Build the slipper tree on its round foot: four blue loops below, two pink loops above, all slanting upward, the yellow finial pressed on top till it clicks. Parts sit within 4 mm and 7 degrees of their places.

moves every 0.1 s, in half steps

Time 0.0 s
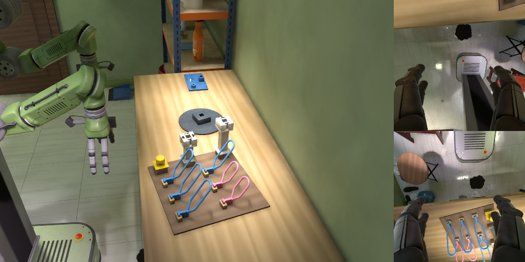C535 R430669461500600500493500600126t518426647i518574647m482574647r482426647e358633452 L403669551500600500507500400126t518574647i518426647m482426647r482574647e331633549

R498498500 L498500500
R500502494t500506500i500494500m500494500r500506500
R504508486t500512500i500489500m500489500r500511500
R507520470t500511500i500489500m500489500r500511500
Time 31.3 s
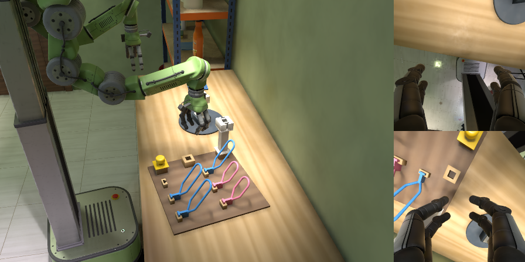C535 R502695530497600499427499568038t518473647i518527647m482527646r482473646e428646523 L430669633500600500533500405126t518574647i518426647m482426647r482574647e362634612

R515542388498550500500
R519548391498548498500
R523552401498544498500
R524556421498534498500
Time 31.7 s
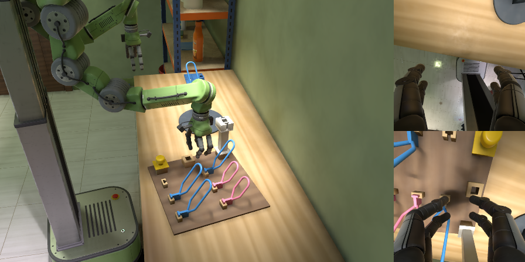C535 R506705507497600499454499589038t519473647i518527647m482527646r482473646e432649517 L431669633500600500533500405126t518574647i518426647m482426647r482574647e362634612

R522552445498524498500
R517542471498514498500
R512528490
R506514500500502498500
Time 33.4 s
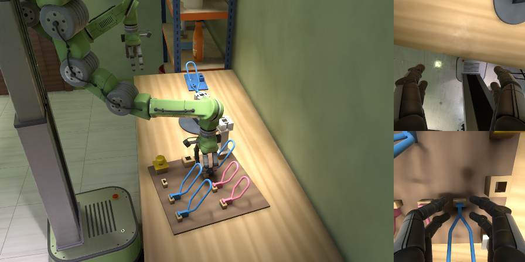C535 R512716500496600498466500594038t518473647i518527647m482527646r482473646e438650514 L430669633500600500533500405126t518574647i518426647m482426647r482574647e361634612

R522516509
R524518511
R526516511t500503500i500497500m500498500r500503500
R524514511t500505500i500495500m500496500r500505500
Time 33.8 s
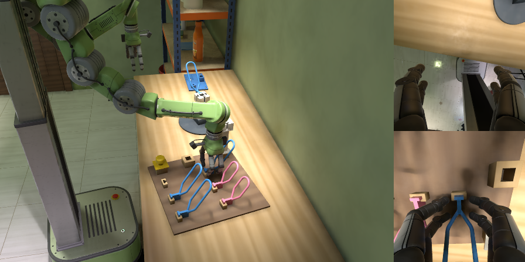C535 R518720502496600498466500594035t519475647i518526647m482527646r482474646e444648514 L431669633500600500533500405126t518574647i518426647m482426647r482574647e361634612

R520510507t500507500i500495500m500493500r500507500
R514510506i500495500m500490500r500505500
R508508504t500505500i500495500m500496500r500505500
R502504502t500504500i500495500m500496500r500505500
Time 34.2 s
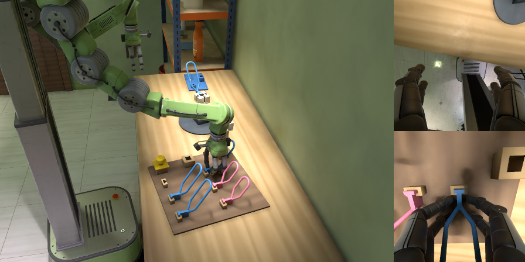C535 R521722504496600499466500594022t519482647i518519647m482519646r482481646e448647514 L431669633500600500533500405126t518574647i518426647m482426647r482574647e361634612

R500500502t500504499i500495499m500496499r500505499
Rt500510496i500486495m500486495r500514495
Rt500504500i500496500m500497500r500504500
Ri500498501m500499501r500502501
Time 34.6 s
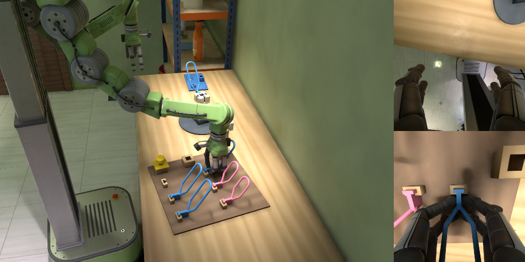C535 R521722504496600499466500594007t519488645i518512645m482511645r482490645e448647514 L431669633500600500533500405126t518574647i518426647m482426647r482574647e361634612

Rt500495502i500505502m500501503r500499503
Rm500498501r500502501
Rm500496500r500504500
Rm500495500r500505500
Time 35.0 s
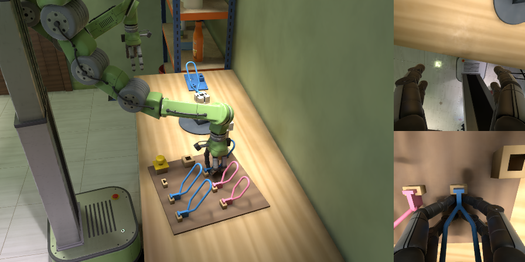C535 R521722504496600499466500594016t519484647i518515647m482510646r482491646e448647514 L431669633500600500533500405126t518574647i518426647m482426647r482574647e361634612

Rm500496500r500505500
Rm500496500r500504500
Rt500506498i500492497m500493497r500508496
Rt500517493i500476489m500477487r500523487
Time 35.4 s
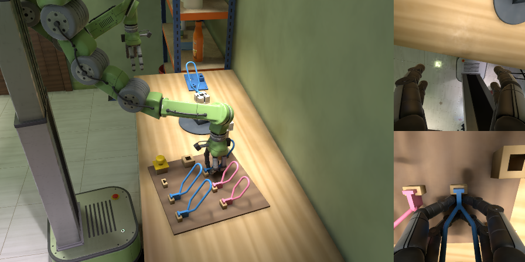C535 R521722504496600499466500594008t519487645i518512645m482507646r482495646e448647514 L431669633500600500533500405126t518574647i518426647m482426647r482574647e361634612

Rt500526486i500464478m500465475r500535474
Ri500469480m500465475
R498494500t500520489i500471482m500467478r500533477
R498488500i500471483
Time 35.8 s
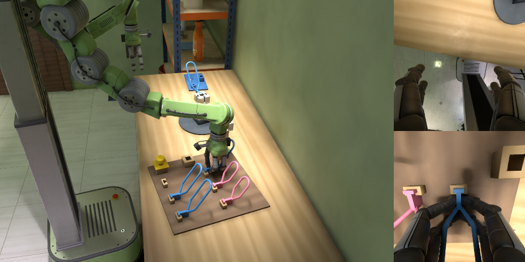C535 R521722504496600499466500594002t519491644i518508644m482506645r482496645e448647514 L431669633500600500533500405126t518574647i518426647m482426647r482574647e361634612

R498482500
R498474500
R498470500
R498468500
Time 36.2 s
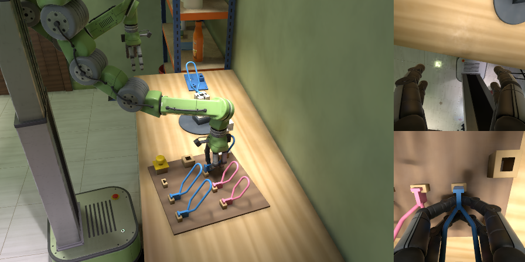C535 R521717504496600499466500594002t519491644i518508644m482506645r482496645e447646515 L431669633500600500533500405126t518574647i518426647m482426647r482574647e361634612

R498472500
R498482500
R498490500
hold
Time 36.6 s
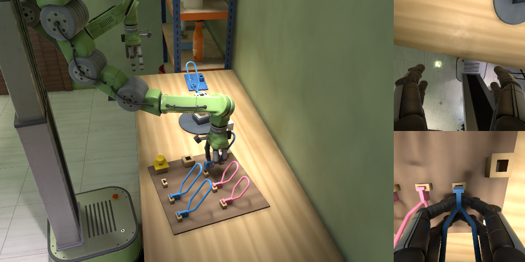C535 R521713504496600499466500594002t519491644i518508644m482506645r482496645e447645515 L431669633500600500533500405126t518574647i518426647m482426647r482574647e361634612

hold
hold
R494486504
R490470506
R482446513
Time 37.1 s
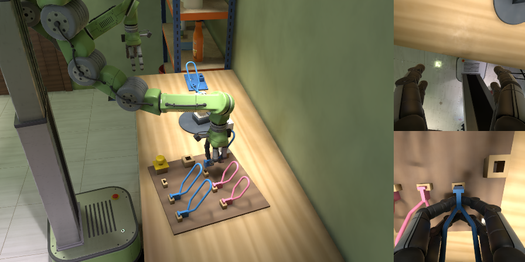C535 R521711504496600499466500594002t519491644i518508644m482506645r482496645e446645515 L431669633500600500533500405126t518574647i518426647m482426647r482574647e361634612

R475428521t500521488i500469480m500466476r500534476
R467412533t500523486i500466477m500463472r500537472
R465408543500498500500
R466410555m500463473
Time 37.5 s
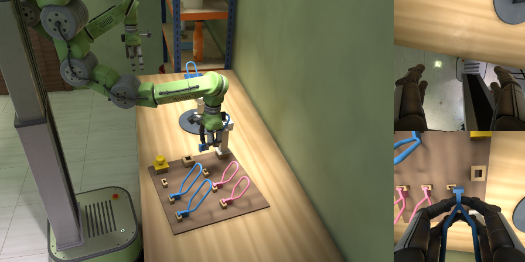C535 R515694510498600498466501594001t519491644i518508644m482505645r482496645e440644517 L431669633500600500533500405126t518574647i518426647m482426647r482574647e361634612

R470420567
R476438583502498502500
R485454596
R495474606500496502500
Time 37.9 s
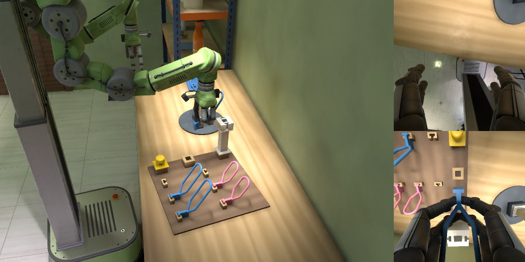C535 R510681526498600499465500594001t519491644i518508644m482505645r482496645e438639523 L430669633500600500533500405126t518574647i518426647m482426647r482574647e362634612

R503488610500496502500
R507500610502496502500
R511504608
R515506608502496500500
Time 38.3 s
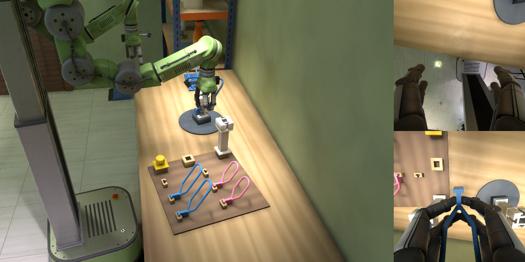C535 R512680549496600498462500593001t519491644i518508644m482505645r482496645e442638531 L431669633500600500533500405126t518574647i518426647m482426647r482574647e361634612

R519506607502496498500
R519506605502496498500
R519504607502496498500
R521500607502496498500
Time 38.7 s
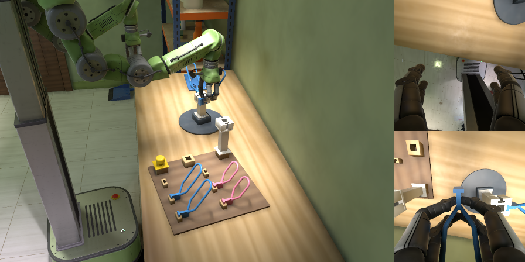C535 R516682571496600498460500591001t519491644i518508644m482505645r482496645e450636542 L431669633500600500533500405126t518574647i518426647m482426647r482574647e361634612

R523498607504496498500
R521496605504496498500
R521496599
R517498586502498498500
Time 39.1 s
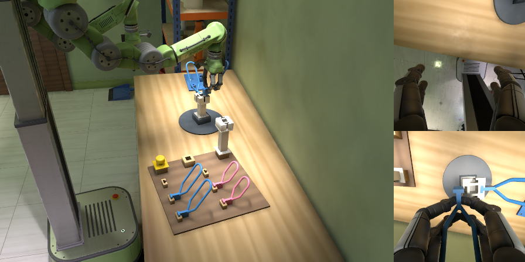C535 R521682593496600499457500590001t519491644i518508644m482505645r482496645e458628555 L431669633500600500533500405126t518574647i518426647m482426647r482574647e361634612

R512504566502498498500
R505510536
R502514512
R500514498
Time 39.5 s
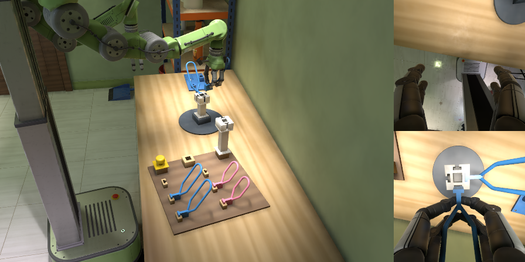C535 R523684603497600499457500590001t519491644i518508644m482505645r482496645e461622561 L430669633500600500533500405126t518574647i518426647m482426647r482574647e361634612

R498512496
R500508496502500498500
hold
hold
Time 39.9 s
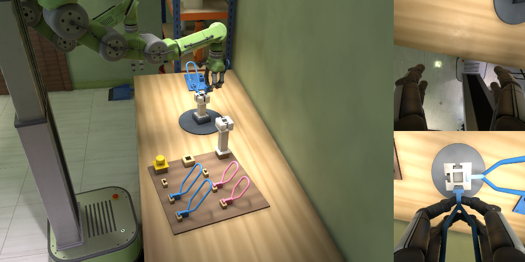C535 R523686603497600499456499590001t519491644i518508644m482505645r482496645e460623560 L430669633500600500533500405126t518574647i518426647m482426647r482574647e361634612

hold
hold
hold
R496496496
hold
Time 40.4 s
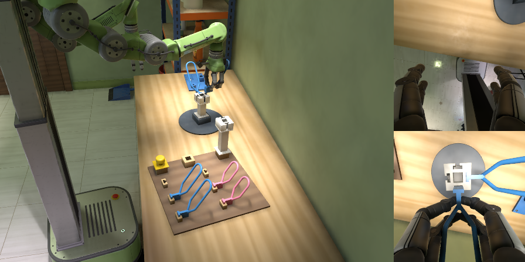C535 R523686602497600500456499590001t519491644i518508644m482505645r482496645e460624560 L430669633500600500533500405126t518574647i518426647m482426647r482574647e361634612

hold
hold
R498500498500498500500
R498502498
R498506498
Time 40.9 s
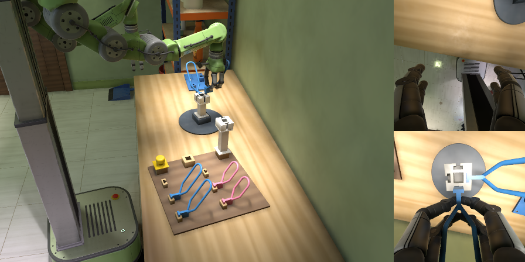C535 R523686602497600500456499590001t519491644i518508644m482505645r482496645e460624560 L430669633500600500533500405126t518574647i518426647m482426647r482574647e361634612

R498510498
R498514498
R498514498
R498516498
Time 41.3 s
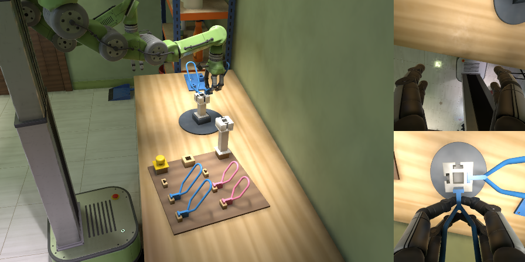C535 R523689602497600500456499590001t519491644i518508644m482505645r482496645e460624560 L430669633500600500533500405126t518574647i518426647m482426647r482574647e361634612

R498520498
R498522498
R498518498
R498512498
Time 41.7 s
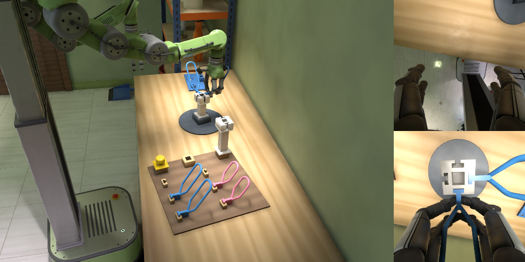C535 R523694603497600499456499590001t519491644i518508644m482505645r482496645e461624560 L431669633500600500533500405126t518574647i518426647m482426647r482574647e361634612

R498508498
hold
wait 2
Rt500517491i500473484m500470481r500529481
Rt500506498i500490496m500489495r500511495
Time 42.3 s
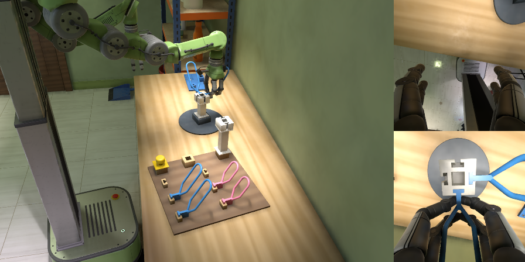C535 R523694603497600500456499590001t519491644i518508644m482505645r482496645e461624560 L430669633500600500533500405126t518574647i518426647m482426647r482574647e361634612

R498492498t500499500i500501500m500501500r500499500
R498488498t500499500
R498478498t500499499i500501499m500501499r500499499
R498470498t500498499i500501499m500501499r500499499
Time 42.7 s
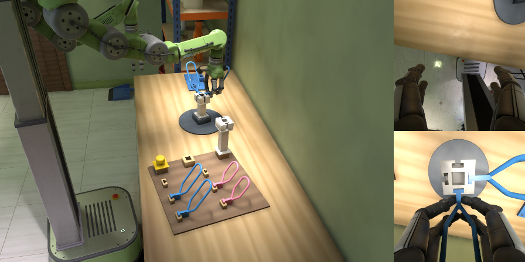C535 R523692602497600500456499590006t519488645i518511644m482508646r482494646e460624560 L431669633500600500533500405126t518574647i518426647m482426647r482574647e361634612

R498458498t500494500i500506500m500507500r500493500
R498448498t500486502i500515502m500516501r500483501
R498438498t500482502i500519502m500520501r500478501
R494436492t500480502i500520502m500522501r500477501
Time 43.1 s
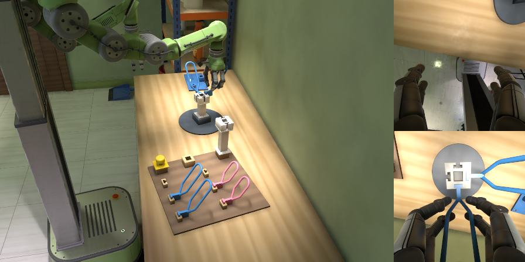C535 R524682603498600500456499590032t519475646i518523646m482521646r482480646e460623560 L430669633500600500533500405126t518574647i518426647m482426647r482574647e361634612

R477454463t500483501i500517501m500519501r500481501
R458476429t500504500i500498500m500501500r500499500
R447494406498502502500t500511499i500487498m500485498r500514498
R447500396498504502500t500522495i500470492m500468491r500531491
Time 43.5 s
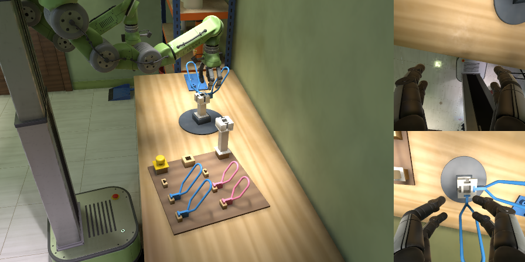C535 R518676594498600500456499590050t519467647i518533647m482534647r482467647e453631552 L431669633500600500533500405126t518574647i518426647m482426647r482574647e361634612

R451506391t499500500i500500501m500499500r500501500
R455508391498502502500t500501500i500501501m500501501r500498501
R457510391t500494503i500511504m500512504r500488504
R457510391498502502500t500499501i500505501
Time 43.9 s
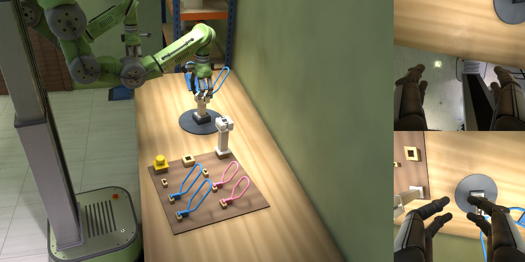C535 R507677569499600500458499591032t518475646i518523646m482523646r482477646e441638539 L430669633500600500533500405126t518574647i518426647m482426647r482574647e361634612

R459512391498504502500
R461514391
R463516389496502504500m500501500
R465518391496502504500
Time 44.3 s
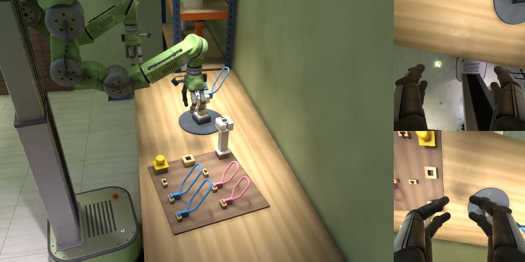C535 R499679546498600500459499591037t518474647i518527647m482526647r482474647e430641528 L430669633500600500533500405126t518574647i518426647m482426647r482574647e361634612

R467520395498502502500
R469522395498502500500
R471526397498502502500
R471528397498502502500
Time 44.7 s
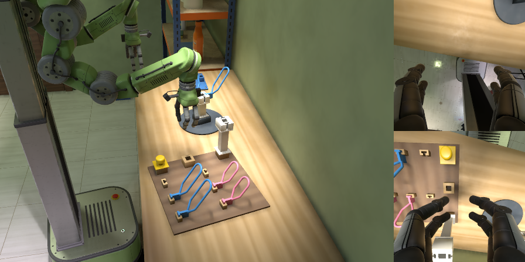C535 R493684525498600500461499592037t518474647i518527647m482527647r482474647e421644522 L430669633500600500533500405126t518574647i518426647m482426647r482574647e362634612

R471532397498504500500
R471534395
R471538395
R473540395498502502500
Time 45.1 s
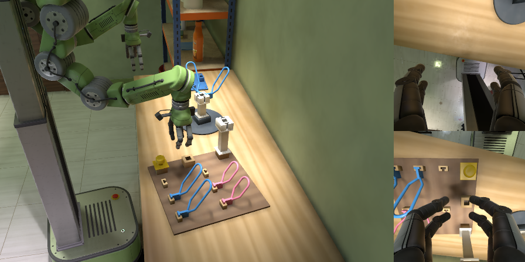C535 R488690506498600500463499593037t518474647i518527647m482527647r482474647e416647518 L431669633500600500533500405126t518574647i518426647m482426647r482574647e362634612

R473544397
R475548399498502500500
R475554401
R477558405498504500500
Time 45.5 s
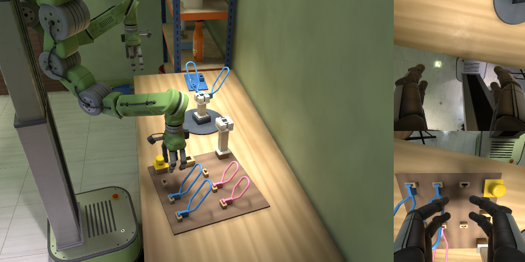C535 R482701482497600500464498593037t518474647i518527647m482527647r482474647e415651514 L431669633500600500533500405126t518574647i518426647m482426647r482574647e362634612

R479560413
R484556424
R490546448496502498500
R497532470
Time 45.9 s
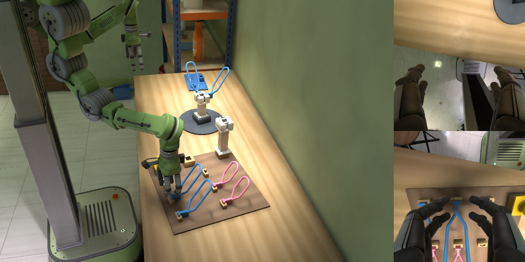C535 R479712467496600500466499594037t518474647i518527647m482527647r482474647e417653509 L431669632500600500533500405126t518574647i518426647m482426647r482574647e362634612

R500516490
R498504498
hold
hold
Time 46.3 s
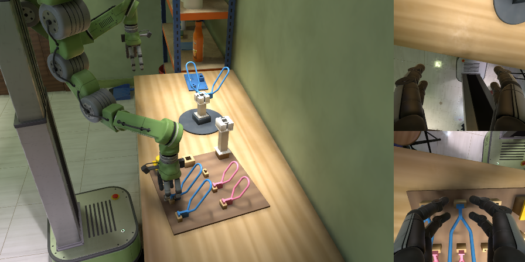C535 R479715465497600499466500594037t518474647i518527647m482527647r482474647e417654509 L431669633500600500533500405126t518574647i518426647m482426647r482574647e362634612

hold
hold
R500500502
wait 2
R498498502
hold
